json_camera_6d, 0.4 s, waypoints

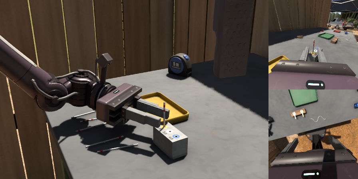R 79 2 168, 3 92 39, 23 38 -90, 110. L 51 56 680, 85 28 -44, -52 36 -78, 30. Camera 382, -3 -92 -40
{"right": {"position": [0.079, 0.002, 0.168], "rotation": [0.972, -0.117, 0.202, 0.232, 0.377, -0.897], "gripper": 0.110}, "left": {"position": [0.051, 0.056, 0.680], "rotation": [0.059, -0.892, -0.448, -0.517, 0.357, -0.778], "gripper": 0.030}}

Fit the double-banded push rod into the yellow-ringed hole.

{"right": {"position": [0.078, 0.002, 0.168], "rotation": [0.972, -0.118, 0.202, 0.232, 0.378, -0.896], "gripper": 0.110}, "left": {"position": [0.019, 0.027, 0.687], "rotation": [0.060, -0.891, -0.450, -0.517, 0.358, -0.778], "gripper": 0.030}}
